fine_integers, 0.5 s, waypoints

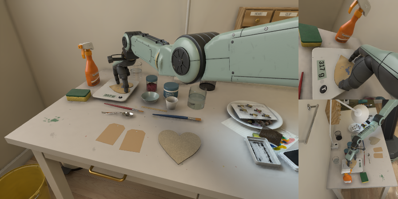R 695 -584 38, 0 0 -100, 73 -69 0, 57, tips 20 4 149, 19 107 150, 8 54 76, -14 52 67. Camera 355 101 403, 24 -83 -51, -96 -27 0
69468,-58442,3785,28837,12428,-22,5735,1955,407,14871,1920,10686,14978,791,5417,7608,-1419,5224,6732

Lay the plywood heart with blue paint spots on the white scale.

69452,-58385,4221,28828,12451,-31,6213,1974,50,14872,1921,11023,14980,792,5339,7571,-1422,5231,6734
